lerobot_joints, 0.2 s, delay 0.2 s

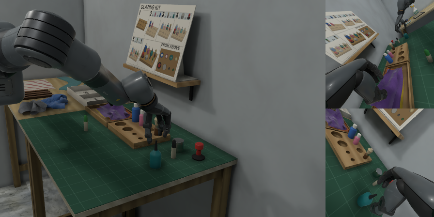R joints 31 106 -58 132 49 -29 45, 492 -327 117, 2 -8 -100, 94 34 -1, 54, tips 16 11 124, 27 82 125, 6 82 125, -13 40 66. L joints 4 64 -2 117 94 -57 -33, 528 272 147, 15 -21 -97, -55 79 -25, 28, tips 17 -24 123, 26 -69 125, 6 -69 124, -13 -40 66. Torso joints 651. Base. Camera -39 -1109 531, 55 77 -32, 82 -56 5
{"right_j1.pos": 30.6, "right_j2.pos": 105.9, "right_j3.pos": -58.4, "right_j4.pos": 132.5, "right_j5.pos": 48.8, "right_j6.pos": -29.5, "right_j7.pos": 45.3, "right_grip.pos": 57, "right_thumb_x.pos": 16.5, "right_thumb_y.pos": 11.1, "right_thumb_z.pos": 123.9, "right_index_x.pos": 26.7, "right_index_y.pos": 81.9, "right_index_z.pos": 124.6, "right_middle_x.pos": 5.6, "right_middle_y.pos": 82.0, "right_middle_z.pos": 124.5, "right_ring_x.pos": -13.1, "right_ring_y.pos": 40.4, "right_ring_z.pos": 66.2, "left_j1.pos": 3.5, "left_j2.pos": 64.4, "left_j3.pos": -1.8, "left_j4.pos": 116.9, "left_j5.pos": 93.8, "left_j6.pos": -57.5, "left_j7.pos": -33.4, "left_grip.pos": 30, "left_thumb_x.pos": 17.0, "left_thumb_y.pos": -24.0, "left_thumb_z.pos": 123.2, "left_index_x.pos": 25.5, "left_index_y.pos": -69.1, "left_index_z.pos": 124.6, "left_middle_x.pos": 5.6, "left_middle_y.pos": -68.9, "left_middle_z.pos": 124.2, "left_ring_x.pos": -13.1, "left_ring_y.pos": -40.5, "left_ring_z.pos": 66.5, "t1.pos": 651.0, "forward.pos": 0.0, "left.pos": 0.0, "turn_left.pos": 0.0}

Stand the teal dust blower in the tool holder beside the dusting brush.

{"right_j1.pos": 30.2, "right_j2.pos": 105.4, "right_j3.pos": -58.7, "right_j4.pos": 132.1, "right_j5.pos": 47.9, "right_j6.pos": -29.3, "right_j7.pos": 45.8, "right_grip.pos": 57, "right_thumb_x.pos": 16.5, "right_thumb_y.pos": 11.2, "right_thumb_z.pos": 123.9, "right_index_x.pos": 27.1, "right_index_y.pos": 82.1, "right_index_z.pos": 124.7, "right_middle_x.pos": 5.6, "right_middle_y.pos": 82.2, "right_middle_z.pos": 124.5, "right_ring_x.pos": -13.4, "right_ring_y.pos": 41.0, "right_ring_z.pos": 65.7, "left_j1.pos": 3.5, "left_j2.pos": 64.4, "left_j3.pos": -1.8, "left_j4.pos": 116.9, "left_j5.pos": 93.8, "left_j6.pos": -57.4, "left_j7.pos": -33.4, "left_grip.pos": 30, "left_thumb_x.pos": 17.1, "left_thumb_y.pos": -24.1, "left_thumb_z.pos": 123.2, "left_index_x.pos": 25.6, "left_index_y.pos": -69.0, "left_index_z.pos": 124.7, "left_middle_x.pos": 5.6, "left_middle_y.pos": -69.3, "left_middle_z.pos": 124.0, "left_ring_x.pos": -13.3, "left_ring_y.pos": -40.2, "left_ring_z.pos": 66.4, "t1.pos": 650.9, "forward.pos": 0.0, "left.pos": 0.0, "turn_left.pos": 0.0}
